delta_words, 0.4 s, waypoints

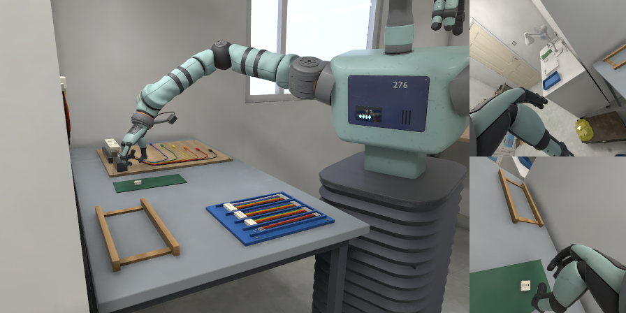R -285 269 928, 0 100 1, -52 1 -86, 15, tips 14 20 90, 14 58 92, 5 37 62. L 290 -56 484, 0 100 0, 68 0 74, 81, tips 13 10 103, 18 -89 104, 3 -90 105. Base. Camera 330, 0 25 97, 100 0 0

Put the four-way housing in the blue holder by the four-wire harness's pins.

R down 19 near 3 ccw 31 open 1t500500500i500500500m500500500 L right 0 B500500500
